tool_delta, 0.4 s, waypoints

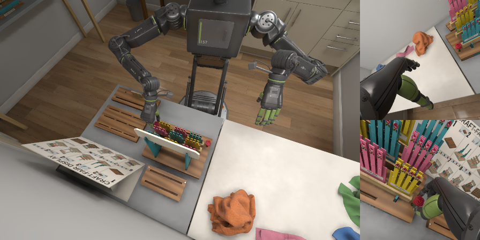R -153 793 396, 15 99 -4, -38 2 -93, 12, tips 16 28 124, 16 65 125, 6 45 62, -10 43 56, -22 41 50. L 324 641 375, 0 100 0, 21 0 98, 96, tips 15 12 123, 21 -106 124, 4 -106 125, -13 -107 122, -28 -104 102. Base. Camera 876, -3 88 47, 100 3 0

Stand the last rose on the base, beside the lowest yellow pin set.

R500500502500501500499t500499500i500501500m500500500r499500500l500500500 L499500500 B500500500
